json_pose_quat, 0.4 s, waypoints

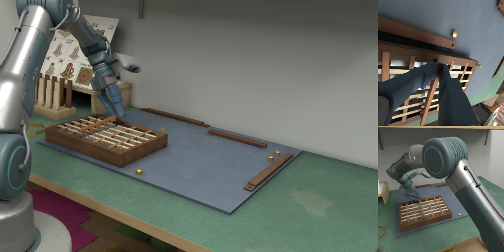R 619 199 88, 5 -45 -89, -4 -89 45, 9. Base. Camera -371 -696 506, 80 51 -32, 55 -83 6
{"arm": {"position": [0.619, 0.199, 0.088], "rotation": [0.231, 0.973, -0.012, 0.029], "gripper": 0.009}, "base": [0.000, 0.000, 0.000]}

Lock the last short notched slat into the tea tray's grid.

{"arm": {"position": [0.619, 0.198, 0.084], "rotation": [0.229, 0.973, -0.012, 0.029], "gripper": 0.000}}
